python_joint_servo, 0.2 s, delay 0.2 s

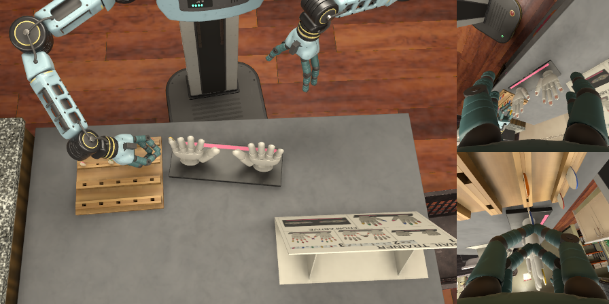R joints 80 70 -101 92 -45 62 11, 449 -240 95, -6 71 -70, -98 9 17, 0, tips 18 -4 129, 19 7 130, -19 4 130, -19 -5 130. L joints 85 70 -61 139 103 -92 -74, 343 174 276, 15 -21 -97, 81 58 0, 112, tips 18 66 131, 19 -66 131, -19 -66 131, -19 66 131. Torso joints 719. Base. Camera 994 -103 1445, -35 6 -93, 16 99 0
right.servo_j([1.388, 1.216, -1.768, 1.602, -0.777, 1.088, 0.190])
right.gripper.move(0.000)
right.move_thumb(0.018, -0.004, 0.129)
right.move_index(0.019, 0.007, 0.130)
right.move_middle(-0.019, 0.004, 0.130)
right.move_ring(-0.019, -0.005, 0.130)
left.servo_j([1.489, 1.221, -1.069, 2.422, 1.805, -1.612, -1.293])
left.gripper.move(0.112)
left.move_thumb(0.018, 0.066, 0.131)
left.move_index(0.019, -0.066, 0.131)
left.move_middle(-0.019, -0.066, 0.131)
left.move_ring(-0.019, 0.066, 0.131)
torso.move(0.719)
base.move(0.000, 0.000, 0.000)

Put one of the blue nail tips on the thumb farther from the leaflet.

right.servo_j([1.409, 1.229, -1.759, 1.620, -0.781, 1.106, 0.215])
right.move_thumb(0.018, 0.020, 0.112)
right.move_index(0.019, -0.030, 0.099)
right.move_middle(-0.019, -0.034, 0.098)
right.move_ring(-0.019, 0.032, 0.099)
